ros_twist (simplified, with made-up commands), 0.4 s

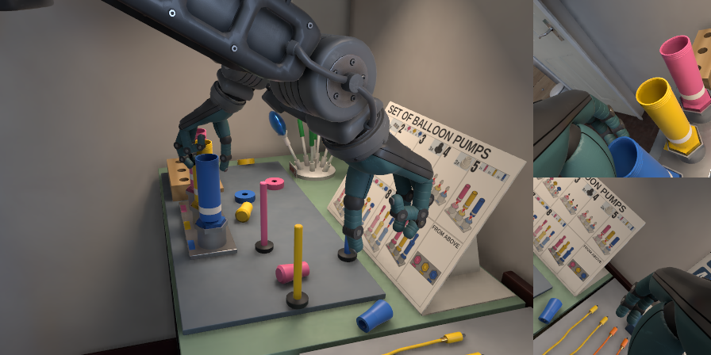R 464 -488 1015, 0 -1 -100, 97 26 0, 59, tips 15 10 124, 24 84 125, 6 84 125, -10 40 66. L 324 -62 964, 1 -1 -100, 78 -62 1, 54, tips 15 -12 125, 24 -80 125, 7 -81 125, -10 -41 60. Base. Camera 209 -912 1285, 25 89 -38, 96 -27 -1

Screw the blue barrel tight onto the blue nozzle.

right_twist: {linear: {x: 0.000, y: 0.000, z: 0.000}, angular: {x: 0.00, y: 0.00, z: 0.00}}
right_gripper: {position: 0.059}
right_thumb: {thumb_x: 0.000, thumb_y: 0.000, thumb_z: 0.000}
right_index: {index_x: 0.000, index_y: 0.000, index_z: 0.000}
right_middle: {middle_x: 0.000, middle_y: 0.000, middle_z: 0.000}
right_ring: {ring_x: 0.000, ring_y: 0.000, ring_z: 0.000}
left_twist: {linear: {x: -0.001, y: -0.002, z: 0.001}, angular: {x: -0.01, y: 0.00, z: 1.98}}
left_gripper: {position: 0.054}
left_thumb: {thumb_x: 0.000, thumb_y: 0.000, thumb_z: 0.000}
left_index: {index_x: 0.000, index_y: 0.000, index_z: 0.000}
left_middle: {middle_x: 0.000, middle_y: 0.000, middle_z: 0.000}
left_ring: {ring_x: 0.000, ring_y: -0.001, ring_z: 0.006}
cmd_vel: {linear: {x: 0.000, y: 0.000}, angular: {z: 0.000}}
